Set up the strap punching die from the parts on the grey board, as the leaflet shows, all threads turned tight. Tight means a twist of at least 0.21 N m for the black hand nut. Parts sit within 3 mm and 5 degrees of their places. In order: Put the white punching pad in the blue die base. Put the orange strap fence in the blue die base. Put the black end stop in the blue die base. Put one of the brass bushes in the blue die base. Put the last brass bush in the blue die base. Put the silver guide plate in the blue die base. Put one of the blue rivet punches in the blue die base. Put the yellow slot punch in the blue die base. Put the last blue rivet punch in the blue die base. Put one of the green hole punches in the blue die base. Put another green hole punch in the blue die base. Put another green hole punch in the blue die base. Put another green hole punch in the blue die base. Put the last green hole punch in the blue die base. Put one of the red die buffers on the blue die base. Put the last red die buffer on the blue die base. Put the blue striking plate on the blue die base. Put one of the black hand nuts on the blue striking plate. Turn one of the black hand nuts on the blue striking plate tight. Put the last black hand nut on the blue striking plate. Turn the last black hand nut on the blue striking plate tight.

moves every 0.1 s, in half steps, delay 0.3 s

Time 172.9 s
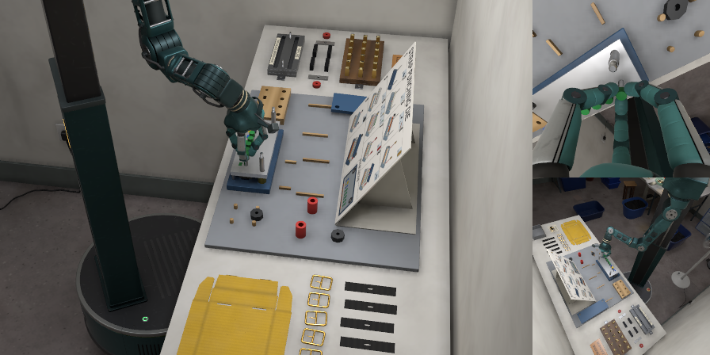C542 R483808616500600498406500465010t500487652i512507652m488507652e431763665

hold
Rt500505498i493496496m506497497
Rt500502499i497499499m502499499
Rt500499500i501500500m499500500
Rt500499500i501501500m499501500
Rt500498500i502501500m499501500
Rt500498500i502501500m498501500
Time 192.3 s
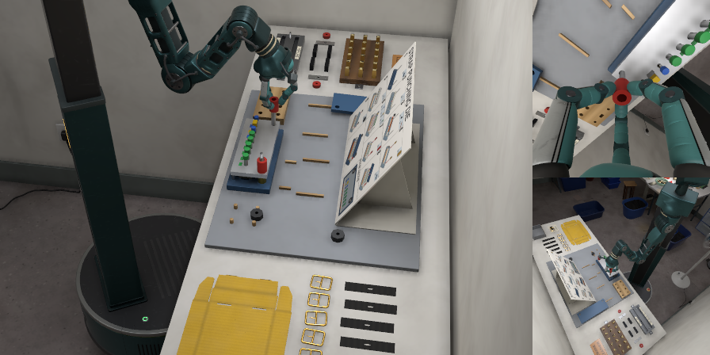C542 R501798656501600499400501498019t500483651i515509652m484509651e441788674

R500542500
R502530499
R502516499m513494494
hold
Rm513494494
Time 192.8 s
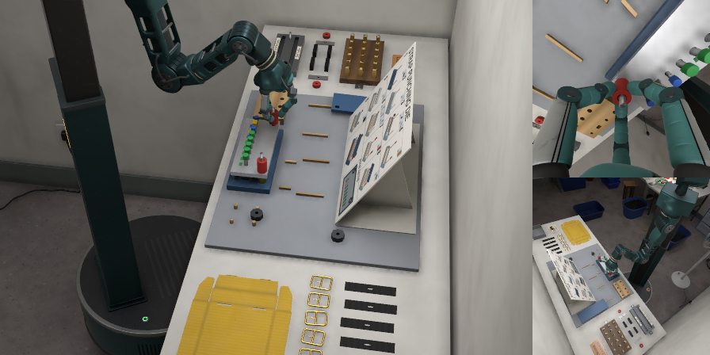C542 R501809656501600499400501498019t500483651i515509652m484509651e434789677

Rm513494494
Rt500507497i490494495m510495495
Rt500502499i496498499m504498499
Rt500499500i501500500m499500500
Rt500499500i501501500
Rt500498500i502501500m499501500
Rt500498500i502501500m498501500
Rt500497500i502501500m497502500
hold
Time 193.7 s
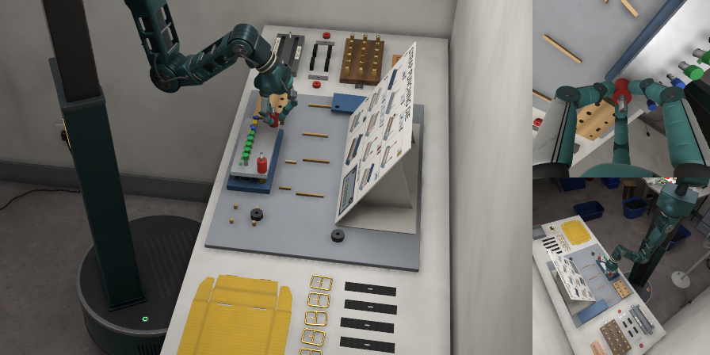C542 R501810656501600499400501498022t500481652i517510652m483510652e433790678

Rt500498500i502501500m499501500
Rt500498500i502501500
Rt500498500i502501500m499500500
hold
Rt500498501
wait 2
R500490500t500494500i506503500m494503500
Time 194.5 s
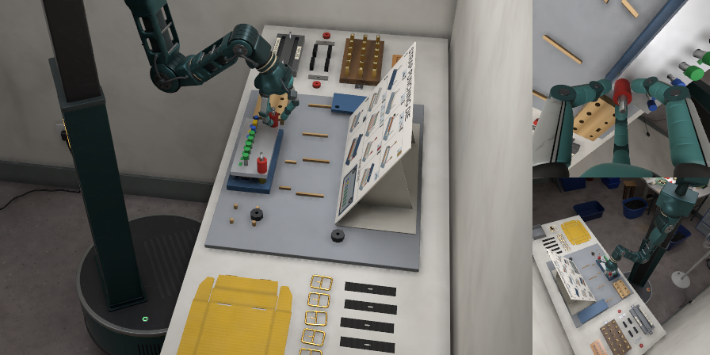C542 R501810656501600499400501498032t500476652i521512652m479512652e433790678

R500478500t500489500i510506501m489506501
R500474500t500484500i514508501m485508501
R500474500t500483500i516509500m484509500
R501474502t500482500i517510500m484509500
R502476503t500482500i517510500m484509500
R508476507500496500500t500482500i517510500m483510500
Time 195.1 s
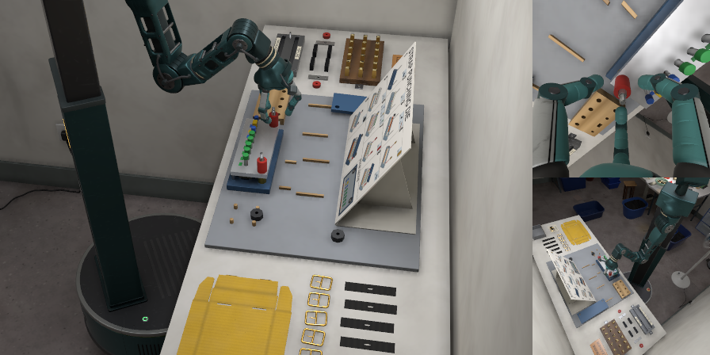C542 R501806656501600499400501498058t500462653i532518653m468518653e435789677

R512476509500494500500t500482500i516509500m483510500
R514478509501492502500t500485499i515509499m485509499
R516478511501492502500t500489499
R517480512500492500500
R521484514500490500500m498501500
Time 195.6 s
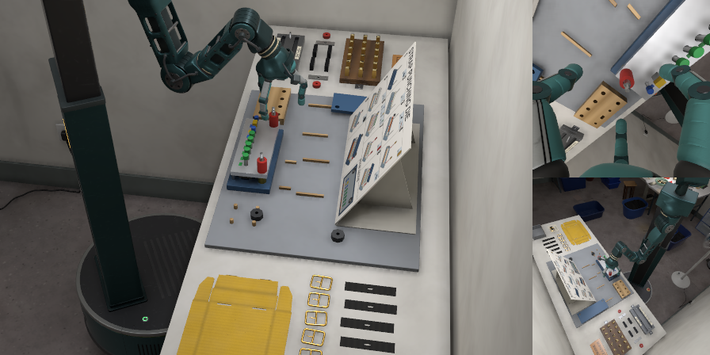C542 R503799657501600499400501495115t500434653i557533653m443533653e440788675

R523492517500488500500
R527496519500486500500
R530498520500484500500
R531498521502484499500
R530498522502484499500
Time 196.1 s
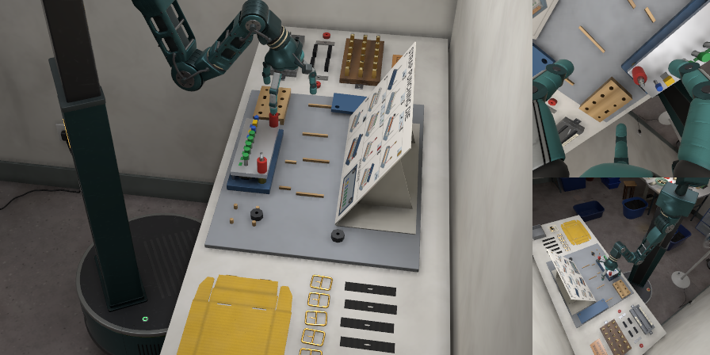C542 R508795661501600499401500485132t500426652i564537652m436537652e447786674

R530498522500486500500
R531500521500484500500
R531500521500484500500
R531498521500484500500
R531498521500484500500
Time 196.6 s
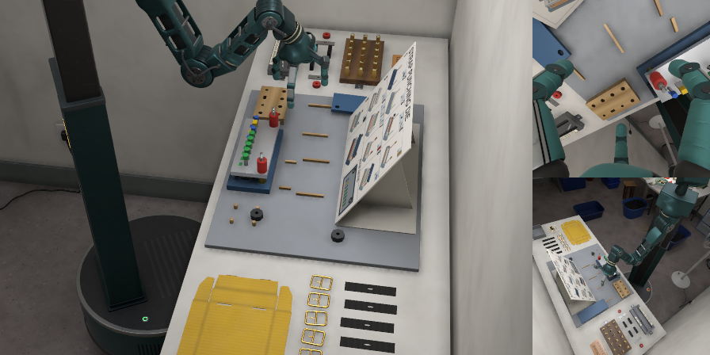C542 R517794667501600499404500471132t500426652i564537652m436537652e453783674

R531498524502484499500
R530498522502484499500
R531498521500484500500
R531500521500484500500
R531500521500486500500
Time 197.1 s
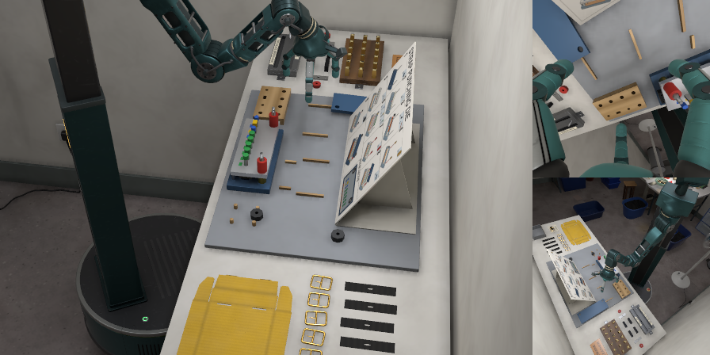C542 R526794673501600500410500456132t500426652i564537652m436537652e460780675

R529498521502486499500
R525498519502486499500
R520498513500490500500
R516500511500492500500
R514500512500492500500
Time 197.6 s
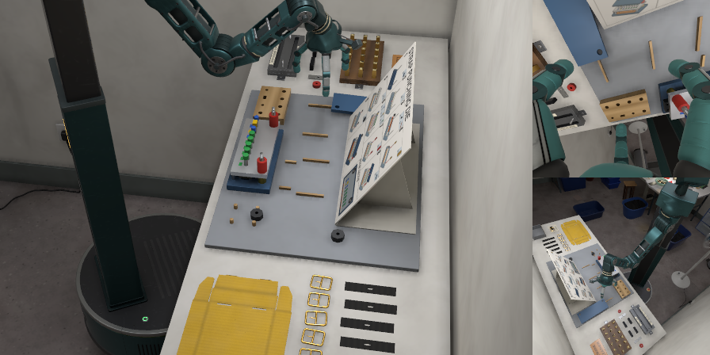C542 R534794679500600500417500444132t500426652i564537652m436537652e466776676

R514500512500492500500
R514498509502494499500
R509500506
R503500500500498500500
R500500500
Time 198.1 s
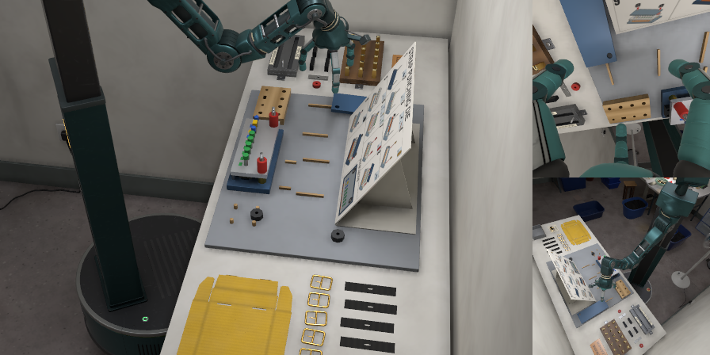C542 R538794682500600500422500437132t500426652i564537652m436537652e470774677

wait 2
R500498500
Re507508500
Re512516499
Re514518499
Re516518498
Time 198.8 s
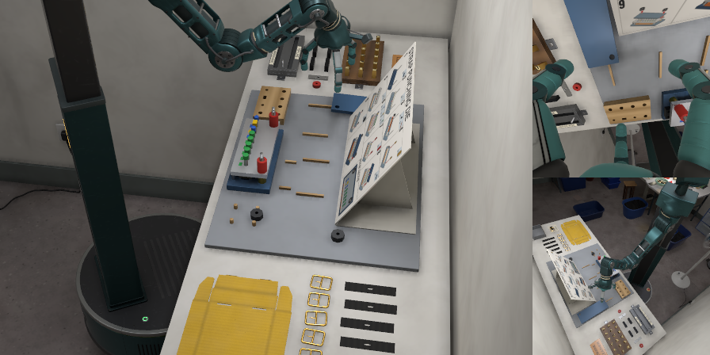C542 R539794683500600500423500436132t500426652i564537652m436537652e471773677

Re519520498
Re519522498
Re519520498
Re517518499
Re514516499
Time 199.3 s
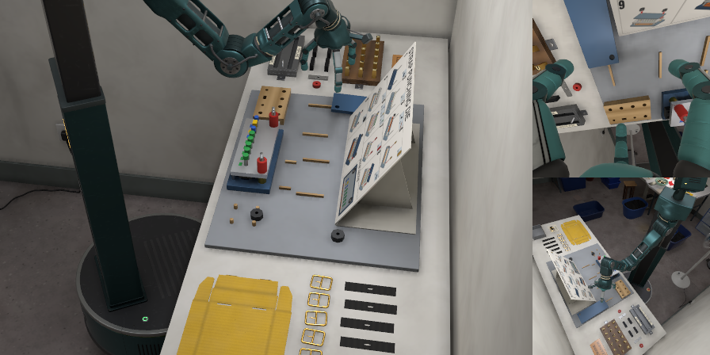C542 R539794683500600500423500436132t500426652i564537652m436537652e475778677

R500500500e512512499
R500502500e507508500
hold
hold
hold
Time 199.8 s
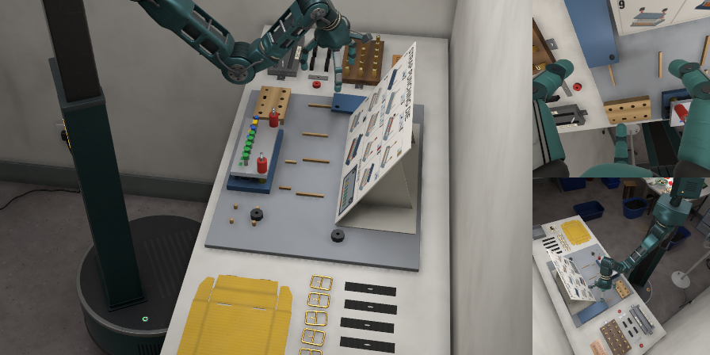C542 R539794683500600500423500436132t500426652i564537652m436537652e479783677

hold
R515500519501506502500
R534500542501514502500
R549500561498518501500
R558502569498520501500
R567508567500520503500
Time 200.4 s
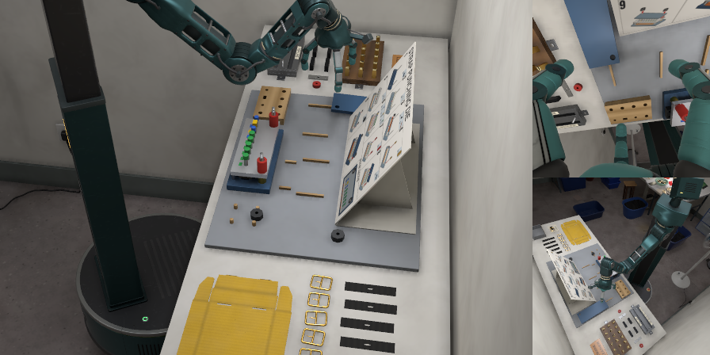C542 R540794684500600501422500438132t500426652i564537652m436537652e480783677

R571516556500522503500
R574532534500520500500
R574548511500518500500
R568560493500514500500
R557562486502510499500
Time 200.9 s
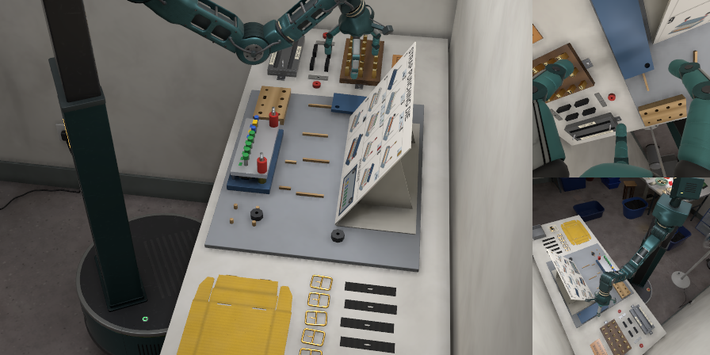C542 R557796701496600500411497454132t500426652i564537652m436537652e488774688

R535556486500506497500
R516542491
R505524496
hold
hold
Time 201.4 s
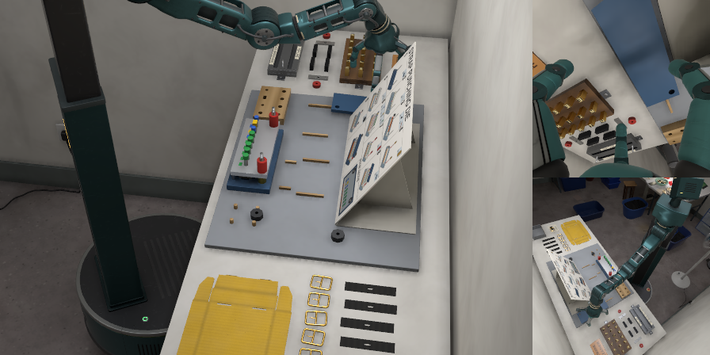C542 R573810701495600501407496464132t500426652i564537652m436537652e494764689

R500500500500502500500
hold
hold
R504514492
R507532487500498500500
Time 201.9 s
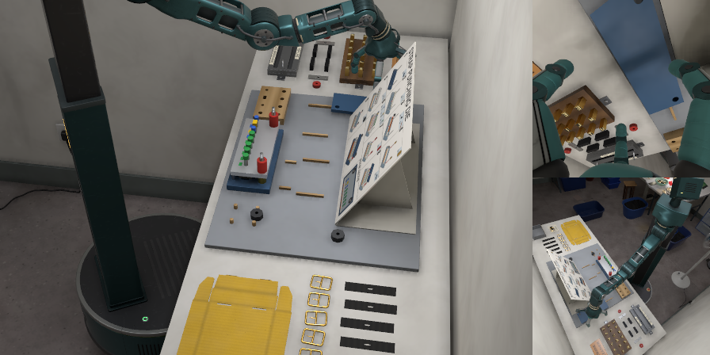C542 R573813700496600501406496465132t500426652i564537652m436537652e494764689

R505540481
R501542479
R494538482
R489528489
R488520494
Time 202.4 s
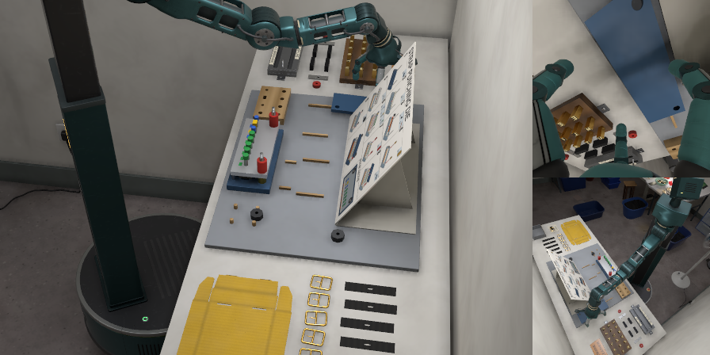C542 R574819698496600501407496464132t500426652i564537652m436537652e494764687

R487516500499500498500
hold
hold
R500500500
Rt500507500i495497500m504497500
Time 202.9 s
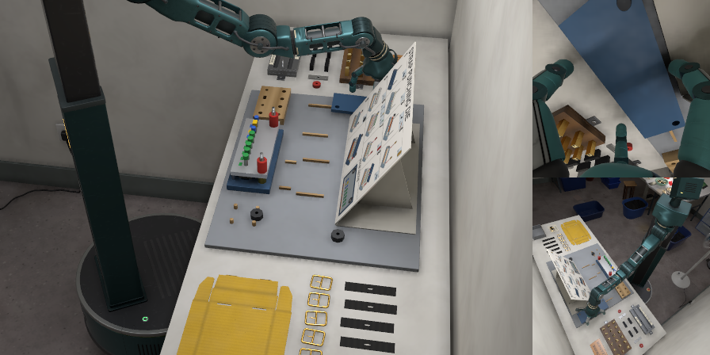C542 R572826695496600500407497465132t500426652i564537652m436537652e491769686

R500500500
Rm504497500
Ri500500501m504498500
Ri501500500
Rt500501500
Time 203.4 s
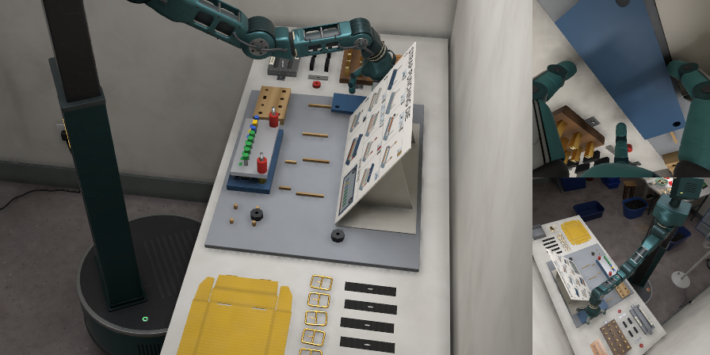C542 R571827695496600500407497464124t500431652i562536652m439535652e491769686

Rt500500501i494496501m504497501
Rt500505501i487492501m511494501
Rt500511501i481489501m516490500
Rt500511501i481489501m515491500
Rt500496499i500500499m491505499
R500500507i502501499m486508499
R499500508t500492499i503502499m485509498
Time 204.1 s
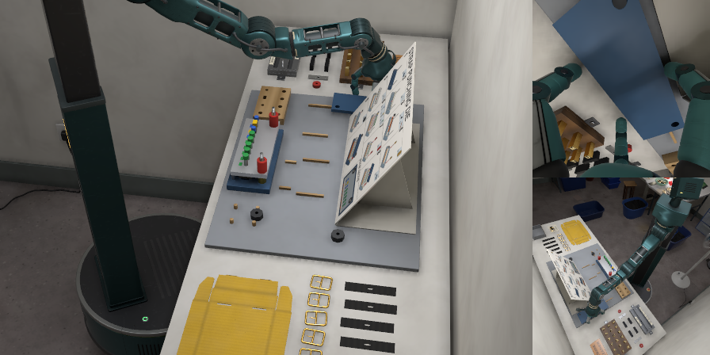C542 R571827694496600500407497465107t500438653i557533653m451528653e491769686

R498500507m494503499
R496502505m499500500
R496502505i498499501m502499501
R496504505i497498501
Ri496498501
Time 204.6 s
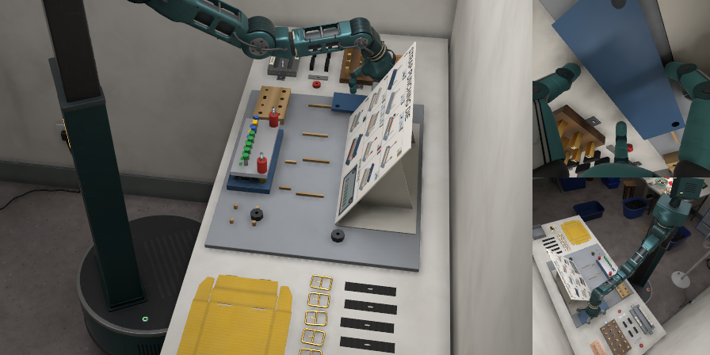C542 R571827696496600500407497464119t500434652i560535652m441534652e491770686

R498504501i495497501
R499502498
R499502496i494497501
R499502498
Ri495497501
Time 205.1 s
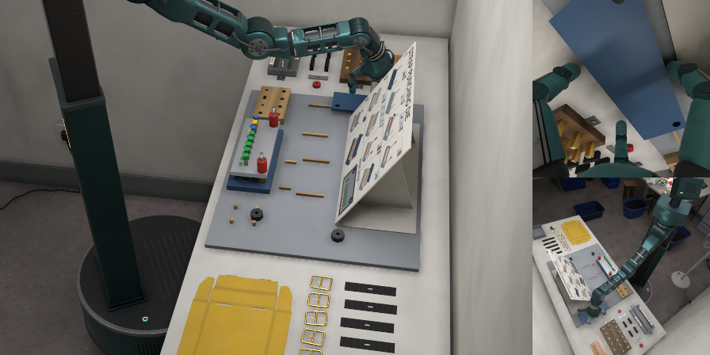C542 R571828696496600500407497464118t500434652i560535652m442533653e490770687

hold
hold
R498502501501498502500t500505500i499499500m504498500
R496504501500498503500t500510500m509495500
R496504498t500511500i499500500m510494500
Rt500508500m510494500
